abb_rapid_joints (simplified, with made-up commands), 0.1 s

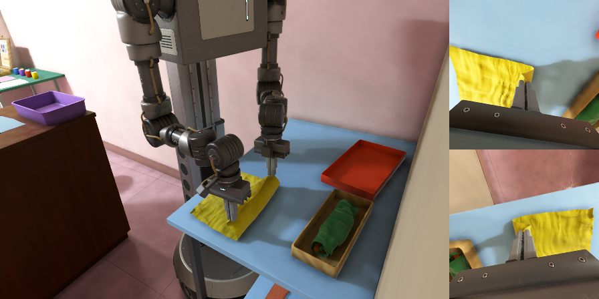R joints -5 0 -3 106 -3 -99 -100, 387 -237 69, 5 0 -100, -96 -28 -5, 2. L joints -1 -1 -41 101 -18 -97 -15, 318 5 69, 7 -5 -100, 96 28 6, 2. Torso joints 920. Base. Camera 860 -604 623, -69 53 -49, 63 77 -7
T_ROB_R: MoveAbsJ [-4.9,-0.2,-2.8,106.5,-3.5,-98.9,-99.8], v10, fine, tool0;
T_ROB_R: g_MoveTo 2.4;
T_ROB_L: MoveAbsJ [-1.0,-1.1,-40.8,101.3,-18.4,-96.7,-15.1], v10, fine, tool0;
T_ROB_L: g_MoveTo 1.9;
Set_torso [919.5];
Set_base [0.0,0.0,0.0];

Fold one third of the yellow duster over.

T_ROB_R: MoveAbsJ [-9.7,0.0,-1.3,107.6,-3.9,-96.8,-100.7], v300, fine, tool0;
T_ROB_R: g_MoveTo 5.2;
T_ROB_L: MoveAbsJ [-2.1,-0.1,-45.7,99.3,-17.5,-95.7,-10.9], v300, fine, tool0;
T_ROB_L: g_MoveTo 0.0;
Set_base [-0.1,0.0,0.0];
